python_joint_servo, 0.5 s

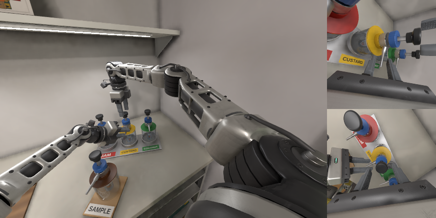R joints 103 32 -103 50 -78 93 -22, 588 -296 1089, 0 0 -100, 64 -77 0, 58. L joints 74 -14 -85 39 -65 37 12, 538 -256 997, 13 -83 -54, -37 -54 75, 30. Torso joints 471. Base. Head -48 29. Camera 101 -67 1372, 59 -65 -48, -74 -67 0
right.servo_j([1.798, 0.552, -1.793, 0.869, -1.359, 1.622, -0.389])
right.gripper.move(0.058)
left.servo_j([1.294, -0.237, -1.488, 0.680, -1.126, 0.646, 0.202])
left.gripper.move(0.030)
torso.move(0.471)
base.move(0.000, 0.000, 0.000)
head.move(-0.834, 0.500)

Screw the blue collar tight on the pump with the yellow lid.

right.servo_j([1.707, 0.569, -1.802, 0.902, -1.383, 1.522, -0.370])
left.servo_j([1.295, -0.235, -1.490, 0.684, -1.127, 0.643, 0.205])
